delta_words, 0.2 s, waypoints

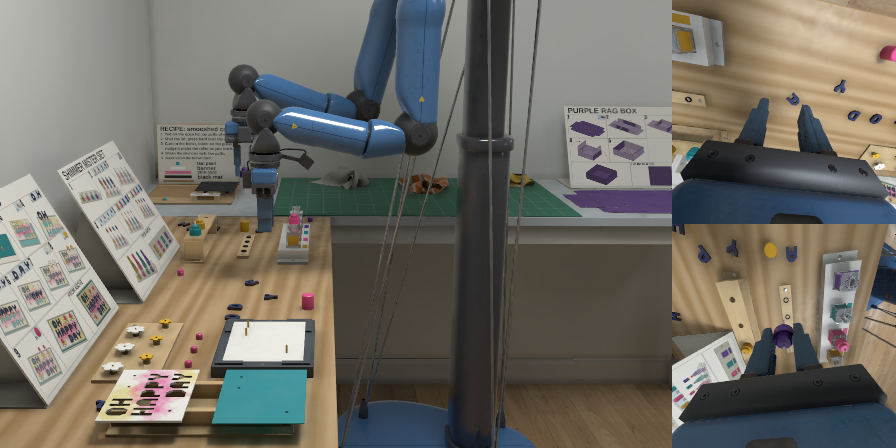R -223 355 2029, 0 100 0, 100 0 9, 26. L -146 410 1700, 0 100 0, 0 0 -100, 40. Base. Camera 536, 0 23 97, 100 -1 0

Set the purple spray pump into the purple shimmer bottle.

R right 46 down 4 away 15 ccw 27 close 6 L right 0 B500500500
